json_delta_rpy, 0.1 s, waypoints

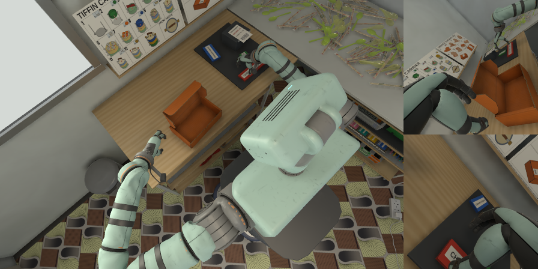R 489 -346 862, -2 0 -100, 100 5 -2, 60, tips 13 3 105, 18 75 105, 4 76 105. L 400 209 1010, 21 -27 -94, -57 75 -35, 36, tips 13 -15 104, 18 -63 106, 4 -63 105. Base. Camera 67 208 1764, 32 -17 -93, -66 -75 -9

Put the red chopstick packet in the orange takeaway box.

{"right": {"position": {"x": 3.9, "y": -24.8, "z": -7.2}, "rotation": {"roll": -0.4, "pitch": 1.0, "yaw": 2.7}, "grip": 0.74, "thumb": {"thumb_x": 0.1, "thumb_y": 0.3, "thumb_z": -0.6}, "index": {"index_x": 0.0, "index_y": 0.2, "index_z": 0.0}, "middle": {"middle_x": 0.0, "middle_y": 0.1, "middle_z": 0.0}}, "left": {"position": {"x": -0.4, "y": 0.0, "z": -0.3}, "rotation": {"roll": 0.0, "pitch": 0.1, "yaw": 0.0}, "grip": 0.45, "thumb": {"thumb_x": 0.7, "thumb_y": 0.6, "thumb_z": 0.1}, "index": {"index_x": -0.2, "index_y": -0.2, "index_z": -0.8}}, "base": {"forward": 0.0, "left": 0.1, "turn_left": 0.0}}
